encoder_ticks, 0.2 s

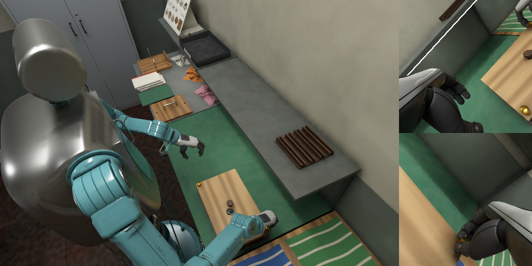R joints 4 39 -27 83 12 -34 35, 427 -358 99, 6 -4 -100, 100 -4 6, 8, tips 15 38 125, 21 60 126, 4 63 127. L joints 14 21 -57 117 -4 -76 44, 343 33 224, 4 -1 -100, -95 32 -4, 48, tips 15 -15 124, 22 -78 125, 4 -78 126. Torso joints 527. Base. Camera 115 -584 1064, 28 62 -73, 84 -52 -12
2088,2487,1739,2989,2187,1656,2450,8,15,38,125,21,60,126,4,63,127,2209,2285,1394,3377,2000,1178,2553,48,15,-15,124,22,-78,125,4,-78,126,527,0,0,2048

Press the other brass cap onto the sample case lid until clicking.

2089,2485,1739,2986,2187,1659,2449,8,15,37,125,21,61,126,4,64,127,2209,2286,1394,3376,2000,1179,2553,48,15,-16,124,22,-78,125,4,-78,126,527,0,0,2048
